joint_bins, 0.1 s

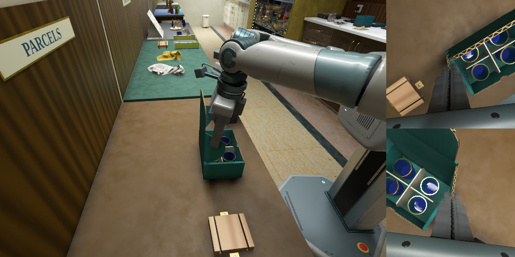R joints 100 18 -81 90 -97 83 42, 700 21 940, 36 21 -91, 51 -86 0, 2. L joints 122 33 -114 84 -68 80 28, 696 220 952, 14 -4 -99, -31 -95 0, 2. Torso joints 509. Base. Camera 744 672 1338, 3 -80 -60, -100 -4 0

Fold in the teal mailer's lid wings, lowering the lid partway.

129 124 126 128 125 132 144 0 129 126 126 129 128 128 143 0 128 128 128 128
